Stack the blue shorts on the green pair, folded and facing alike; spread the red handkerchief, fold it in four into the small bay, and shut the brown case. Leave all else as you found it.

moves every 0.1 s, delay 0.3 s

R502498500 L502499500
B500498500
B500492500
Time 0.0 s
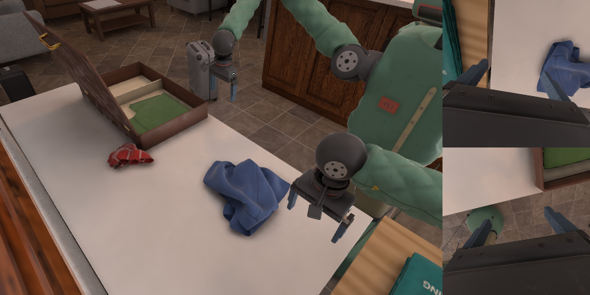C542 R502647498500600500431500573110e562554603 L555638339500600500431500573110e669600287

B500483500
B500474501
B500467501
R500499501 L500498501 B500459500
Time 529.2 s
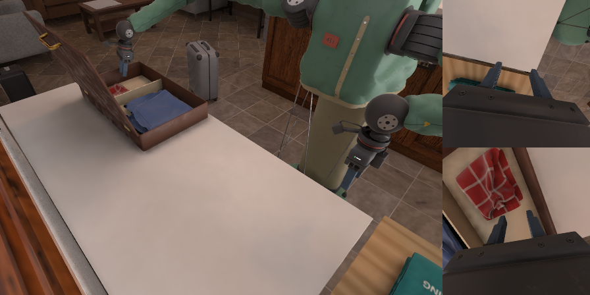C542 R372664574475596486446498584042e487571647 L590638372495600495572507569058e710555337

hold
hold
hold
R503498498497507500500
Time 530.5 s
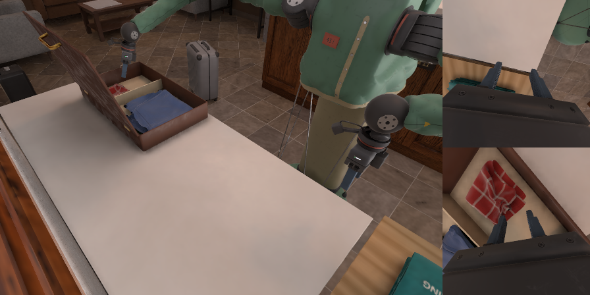C542 R374664571467593481481513597042e490568649 L590638372495600495572507569058e710555337

R504500497492515500500
R504500496492515500500
R504500496492514501500
R504500496492514501500
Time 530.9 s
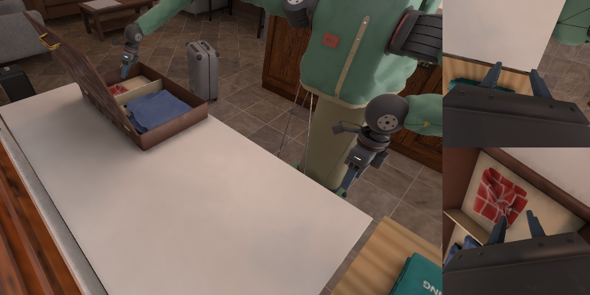C542 R375665570462590478503525597042e491568651 L590638372495600495572507569058e710555337

R503500496491514501500
R503500497491514501500
R503500497491513500500
R504500496491513500500
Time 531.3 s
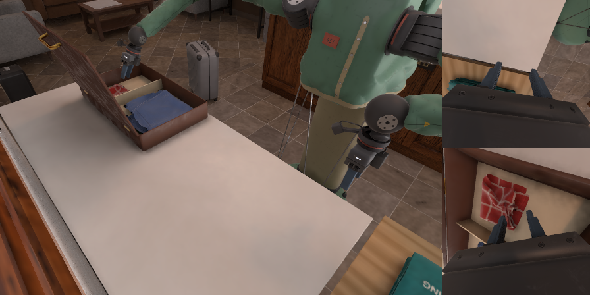C542 R376666568457587476523536591042e492567652 L590638372495600495572507569058e710555337

R503501496491513501500
R503501496491513501500
R503501496491512501500
R503502496491512501500
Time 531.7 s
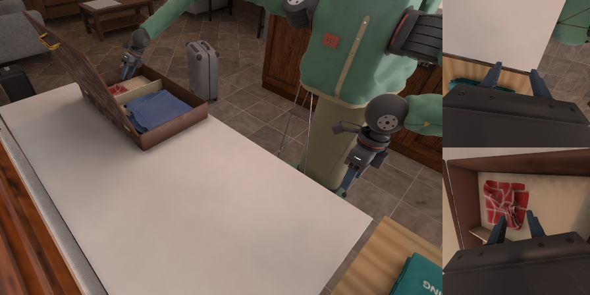C542 R377667567452584474539547579042e493566652 L590638372495600495572507569058e710555337

R502503497490512501500
R501502497490512501500
R502503497491511501500
R502503496491511501500
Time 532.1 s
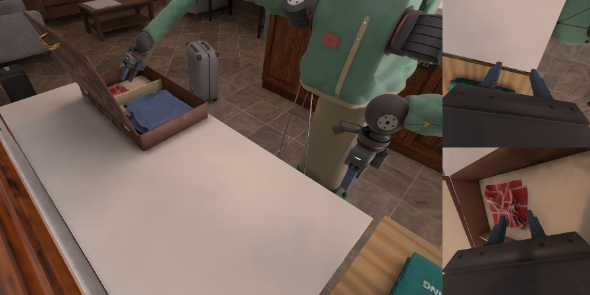C542 R377669565445579472553559562042e493566652 L590638372495600495572507569058e710555337

R502504495490511501500
R501504496490510501500
R501505496490510501500
R502504496491510501500
